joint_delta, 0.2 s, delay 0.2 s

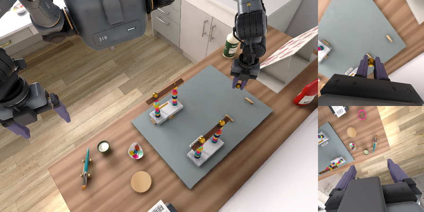R joints 148 -6 142 69 84 67 -127, 530 -313 432, 0 0 -100, 0 -100 0, 94. L joints 126 47 -128 93 -78 23 90, 520 361 190, 1 0 -100, 65 76 1, 21. Torso joints 649. Base. Camera 892 -130 894, -51 18 -84, 42 91 -6

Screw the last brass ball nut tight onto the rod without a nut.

R500499499501500498499500 L600474499651511559695479
